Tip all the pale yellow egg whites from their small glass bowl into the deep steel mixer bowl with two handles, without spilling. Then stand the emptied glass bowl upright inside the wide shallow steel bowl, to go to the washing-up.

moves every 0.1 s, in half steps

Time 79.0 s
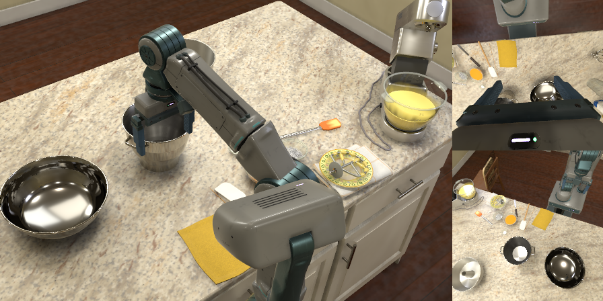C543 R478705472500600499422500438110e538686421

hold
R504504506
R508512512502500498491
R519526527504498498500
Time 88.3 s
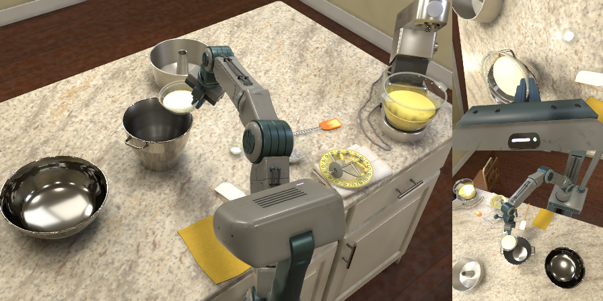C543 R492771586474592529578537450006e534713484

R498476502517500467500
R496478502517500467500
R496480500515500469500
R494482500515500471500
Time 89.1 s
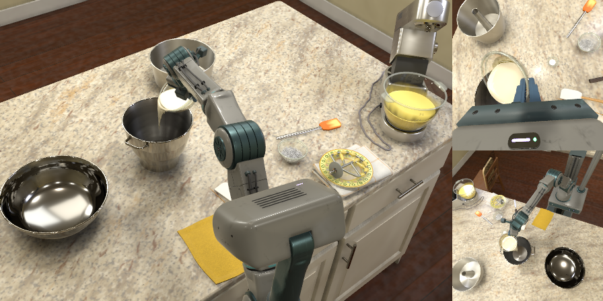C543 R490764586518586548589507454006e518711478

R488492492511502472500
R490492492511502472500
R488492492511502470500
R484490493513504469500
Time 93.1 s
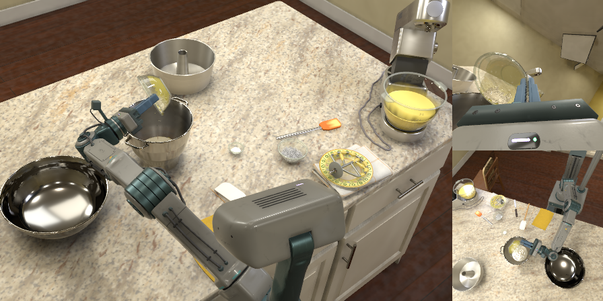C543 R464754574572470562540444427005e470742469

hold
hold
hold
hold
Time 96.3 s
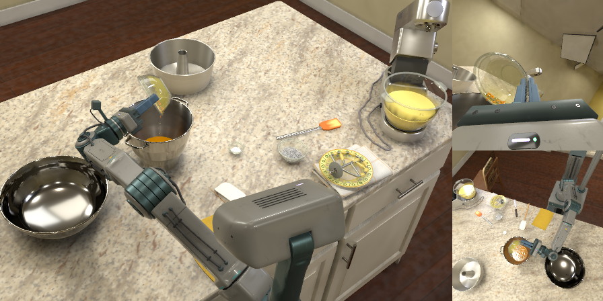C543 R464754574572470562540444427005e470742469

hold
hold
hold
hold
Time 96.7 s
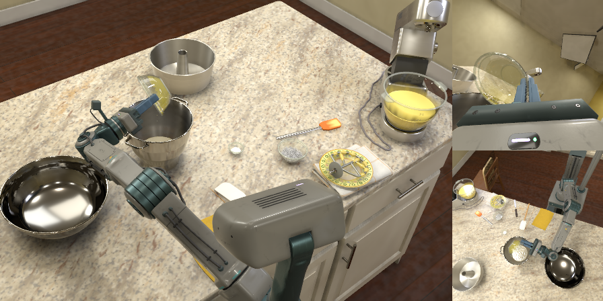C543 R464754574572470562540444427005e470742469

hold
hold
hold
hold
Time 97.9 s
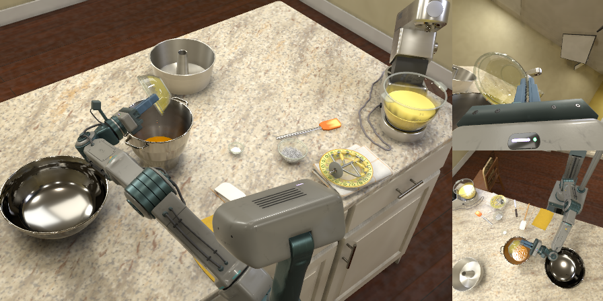C543 R464754574572470562540444427005e470742469

hold
hold
hold
hold
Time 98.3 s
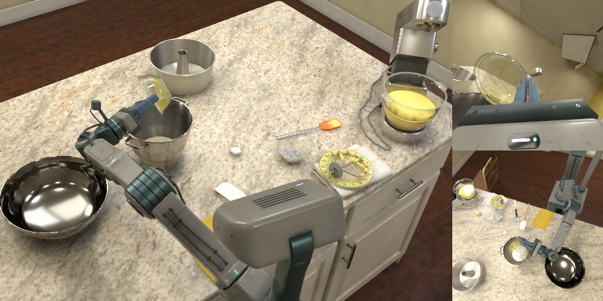C543 R464754574572470562540444427005e470742469

hold
hold
hold
hold
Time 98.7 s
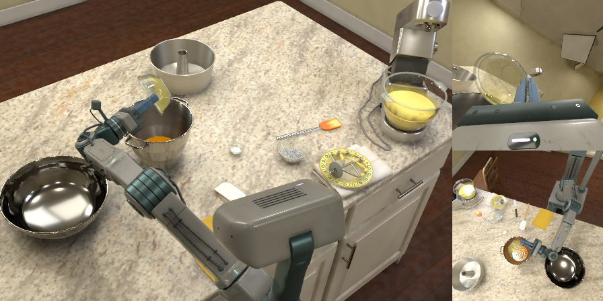C543 R464754574572470562540444427005e470742469

hold
hold
hold
hold
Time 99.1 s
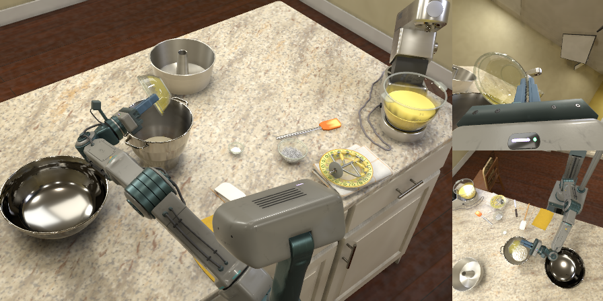C543 R464754574572470562540444427005e470742469

hold
hold
hold
hold
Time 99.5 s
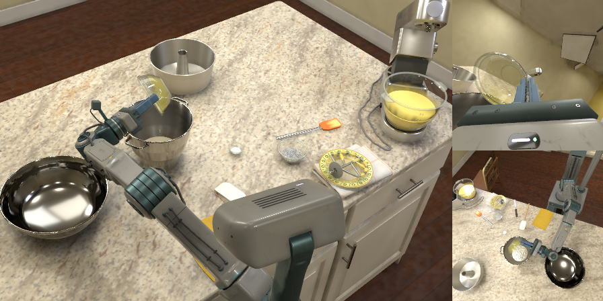C543 R464754574572470562540444427005e470742469

hold
hold
hold
hold
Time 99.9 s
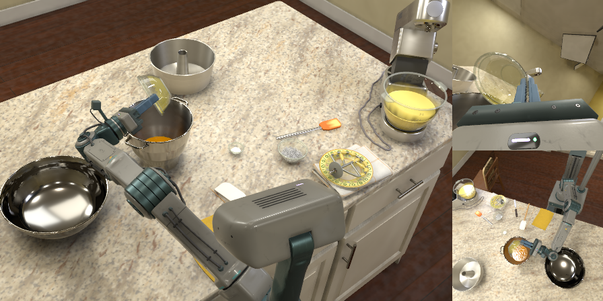C543 R464754574572470562540444427005e470742469

hold
hold
hold
hold
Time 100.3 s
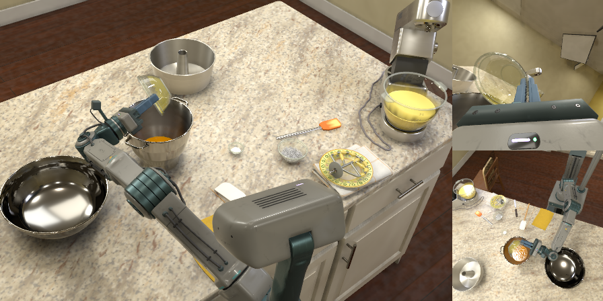C543 R464754574572470562540444427005e470742469

hold
hold
hold
hold
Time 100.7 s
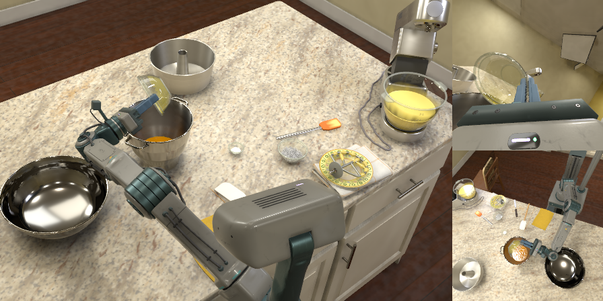C543 R464754574572470562540444427005e470742469

hold
hold
hold
hold
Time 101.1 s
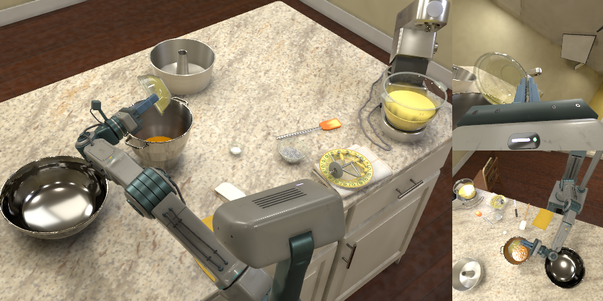C543 R464754574572470562540444427005e470742469

hold
hold
hold
hold
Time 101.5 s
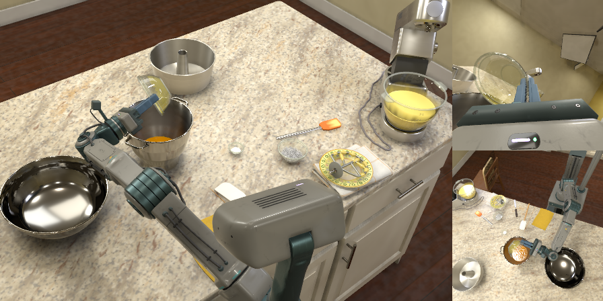C543 R464754574572470562540444427005e470742469

hold
hold
hold
hold
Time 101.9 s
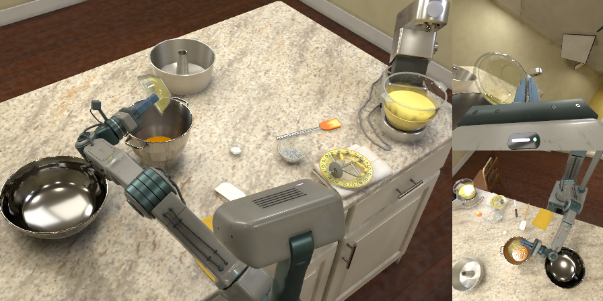C543 R464754574572470562540444427005e470742469

hold
R506498502498500504500
R510498504496500510500
R520498507491500520500
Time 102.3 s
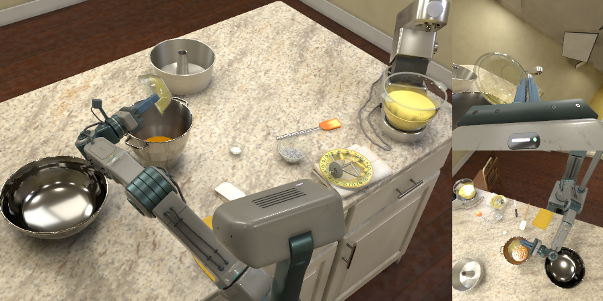C543 R465754574573473563541444428005e471741469

R526500511487500529500
R533500513485500535500
R535504515485500537500
R533508515484500539500
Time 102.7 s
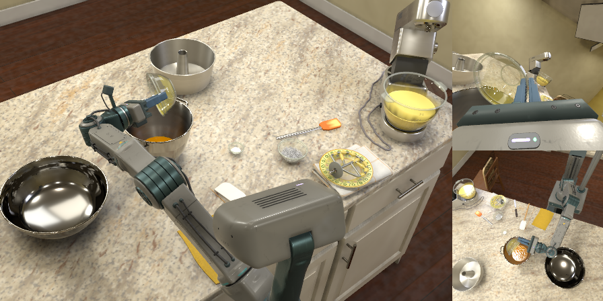C543 R471755577576497565554448434005e477733470

R533510515484500539500
R531510513483500537500
R528510511485500537500
R518510505485500537500
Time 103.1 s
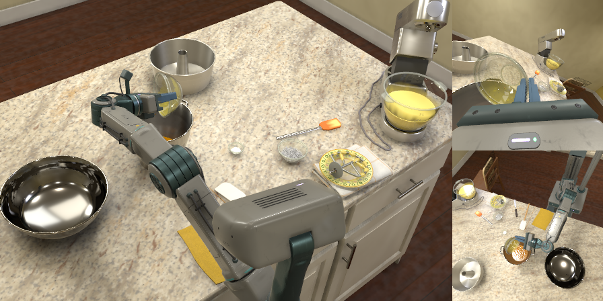C543 R477758580573525563567456440005e485726472

R510512498483498537500
R495514486483498537500
R485514477483498537500
R471512467484496539500
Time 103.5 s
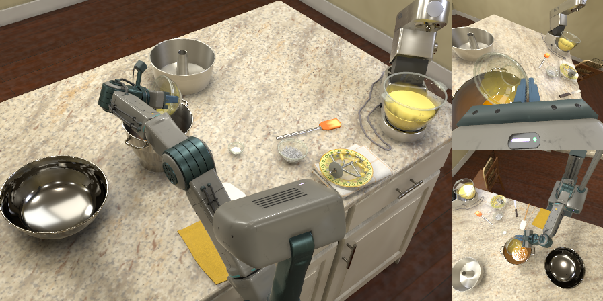C543 R477761577563551559577468446005e492720472

R460510460484496539500
R448510452483496537500
R438514444483496537500
R432516441481496537500
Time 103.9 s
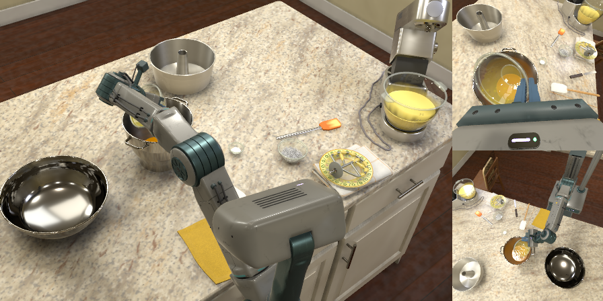C543 R466763568544572553586483451005e497714469

R431514439481496537500
R427520439481496535500
R423524437481494535500
R421530435481494537500
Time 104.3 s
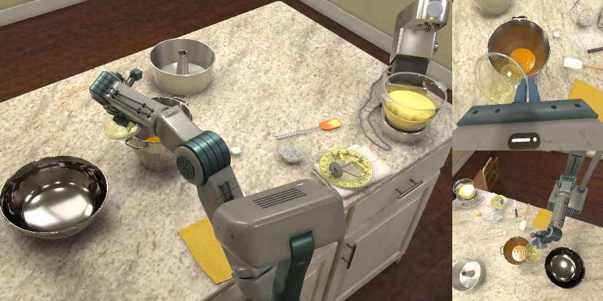C543 R451768555523588543590498456005e499710466

R421532435479496537500
R421538435479496537500
R417544433479496537500
R415552433479494535500
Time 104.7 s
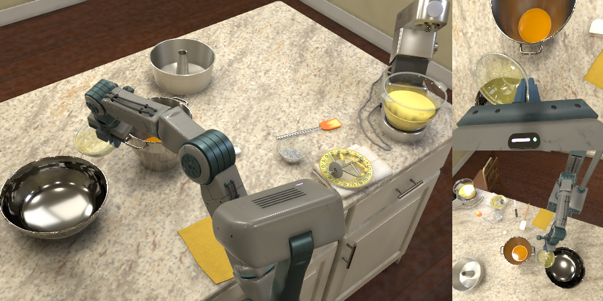C543 R435775541498596529589515457005e502708465

R415556433479494535500
R417564435483494529500
R419568437489496520500
R424576441494496510500
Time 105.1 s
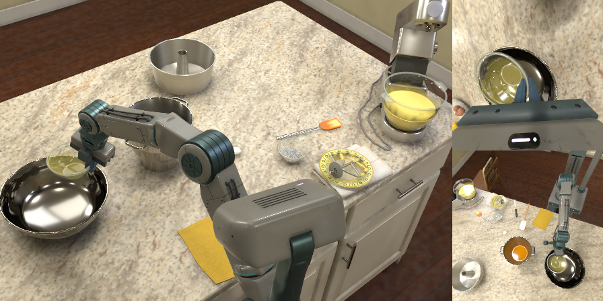C543 R420786530480596518587526458005e500710467

R432582449498494504500
R448586460
R463584471
R477574483500498502500
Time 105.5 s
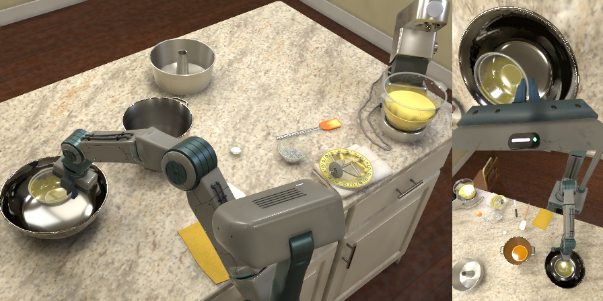C543 R408803520477596516587527460005e491716468

R488562488
R496542496
R500524498
R500510500
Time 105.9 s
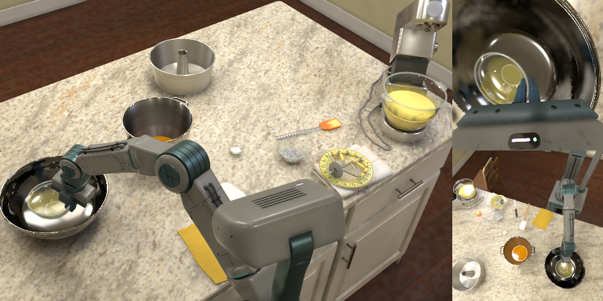C543 R405815518477596515588528460005e488720469

hold
hold
hold
R500496500500500502500
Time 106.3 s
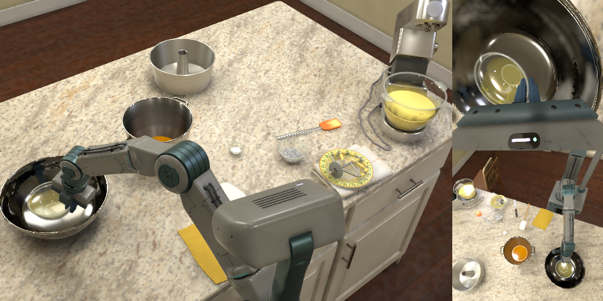C543 R405816518477596515588528460005e488720469

hold
hold
R502500500
R502506500
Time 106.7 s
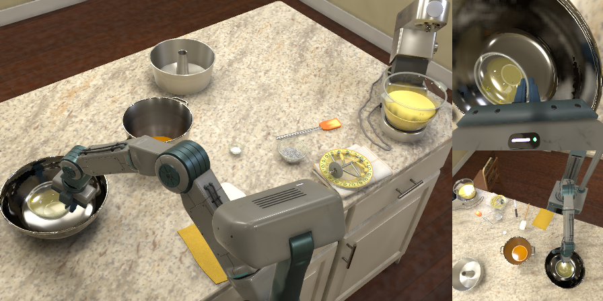C543 R405816518476596515587528460005e488720470

R500510500
R500512500
R500510500
R502508500
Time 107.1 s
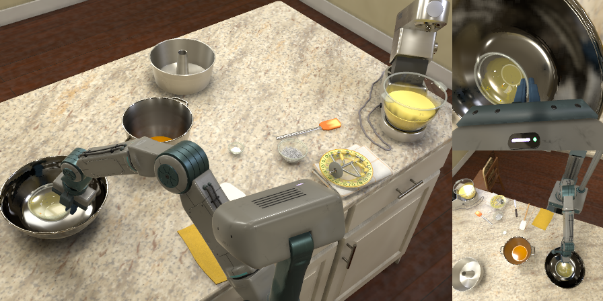C543 R405818518476596515587528460005e488721470

R500508500
R500498500
R500498500
hold
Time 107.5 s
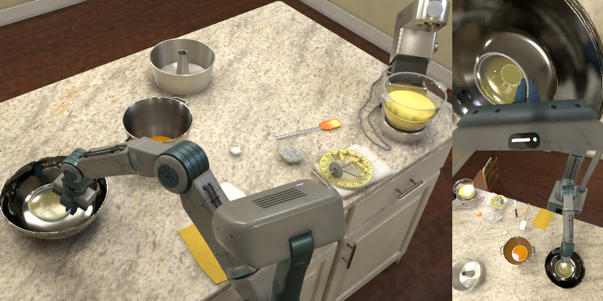C543 R405818518476596515587528460005e488721470

hold
hold
hold
hold
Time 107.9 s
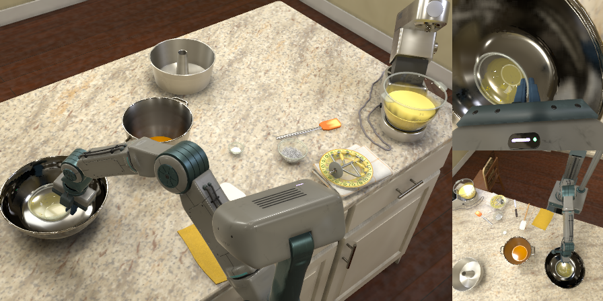C543 R405818518476596515587528460005e488721470

R500500500500500500519
hold
hold
hold
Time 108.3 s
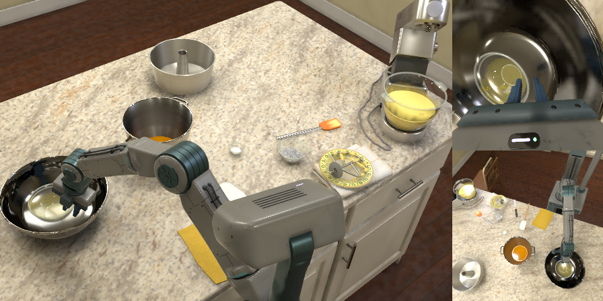C543 R405818518476596515587528460024e488721470

R502498500
R504488498
R506474496
R508452494
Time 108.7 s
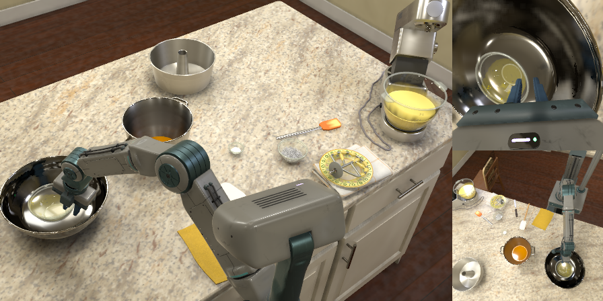C543 R406816517476596515587528460024e489720469

R510432494
R510410496
R508394496
R506388498
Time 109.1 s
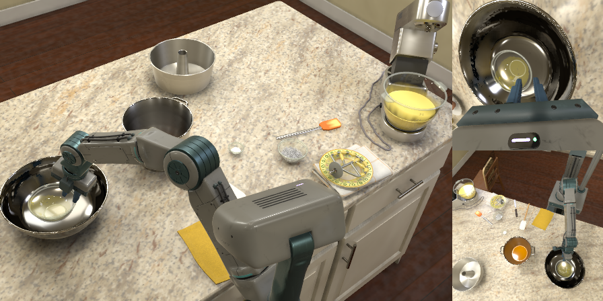C543 R408799516476596515587528460024e494713466

R504392498500500500540
R504414498500500500540
R502440498500500500540
R502470500498500498540
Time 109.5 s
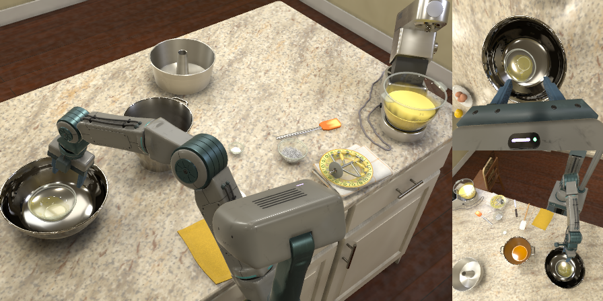C543 R408781516476596515587529461080e497709462

R500490500498500500530
R500500500500500500500
hold
hold
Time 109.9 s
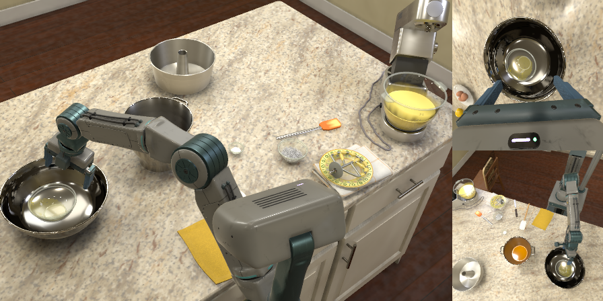C543 R408779516476596515587528461110e498709462

hold
hold
hold
hold
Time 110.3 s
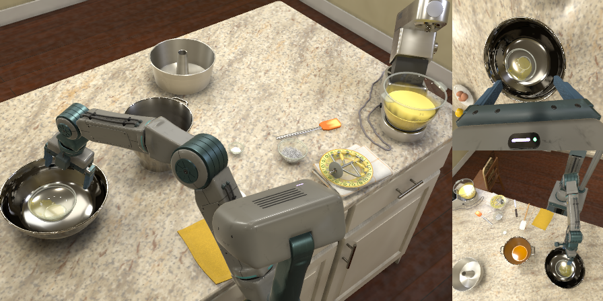C543 R408779516476596515587528461110e498709462

hold
hold
hold
hold
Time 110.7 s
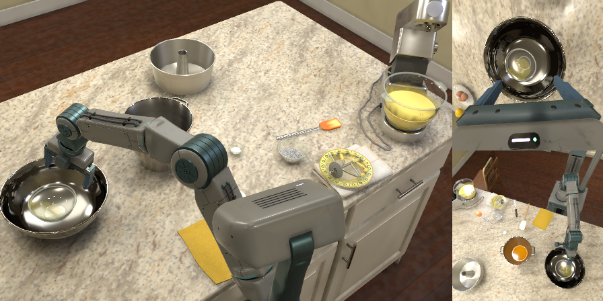C543 R408779516476596515587528461110e498709462

hold
hold
hold
hold
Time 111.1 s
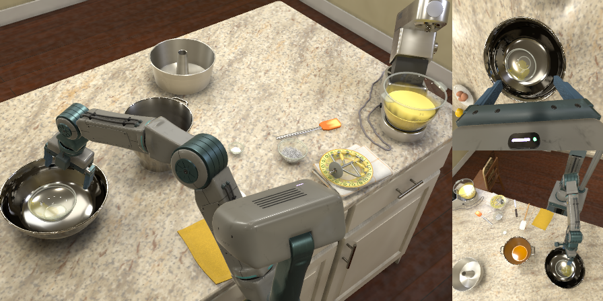C543 R408779516476596515587528461110e498709462

hold
hold
hold
hold
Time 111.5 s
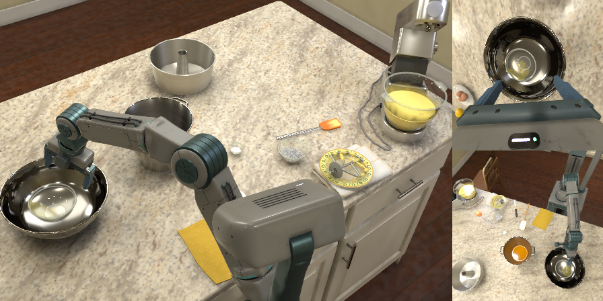C543 R408779516476596515587528461110e498709462

done
